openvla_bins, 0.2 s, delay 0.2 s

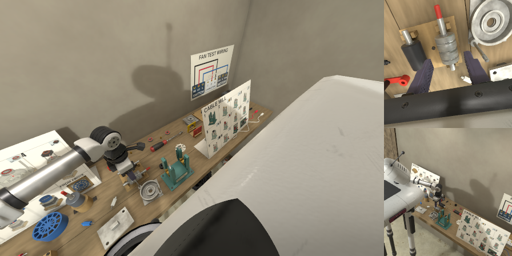R -269 193 557, 0 72 70, 66 52 -54, 54. Base. Camera 608, 0 -72 -69

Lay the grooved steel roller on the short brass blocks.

128 130 131 128 128 128 124 128 128 128
